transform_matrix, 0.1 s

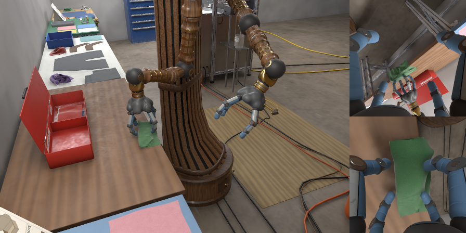R -42 -587 878, 3 5 -100, 98 -19 2, 102, tips 0 -60 179, 56 1 177, 0 61 179, -60 0 179. L 406 -546 991, -44 -40 -81, 70 -72 -2, 160, tips 0 89 179, 90 0 179, 0 -90 179, -90 0 179. Base. Camera 643 -1505 1599, -41 76 -51, 89 46 -3
right matrix: 0.192 0.981 0.034 -0.042 0.980 -0.193 0.049 -0.587 0.055 0.024 -0.998 0.878; gripper: 0.102; thumb: 0.000 -0.060 0.179; index: 0.056 0.001 0.177; middle: 0.000 0.061 0.179; ring: -0.060 0.000 0.179
left matrix: 0.571 0.695 -0.436 0.406 0.572 -0.719 -0.395 -0.546 -0.588 -0.024 -0.808 0.991; gripper: 0.160; thumb: 0.000 0.089 0.179; index: 0.090 0.000 0.179; middle: 0.000 -0.090 0.179; ring: -0.090 0.000 0.179
base: 0.000 0.000 0.000

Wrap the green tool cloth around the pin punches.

right matrix: 0.144 0.989 0.027 -0.043 0.989 -0.144 0.021 -0.586 0.024 0.024 -0.999 0.871; index: 0.066 0.001 0.181
left matrix: 0.572 0.695 -0.436 0.406 0.572 -0.719 -0.395 -0.546 -0.588 -0.023 -0.808 0.991; gripper: 0.159; thumb: 0.000 0.090 0.179; index: 0.090 0.000 0.178; middle: 0.000 -0.089 0.178; ring: -0.090 0.000 0.178
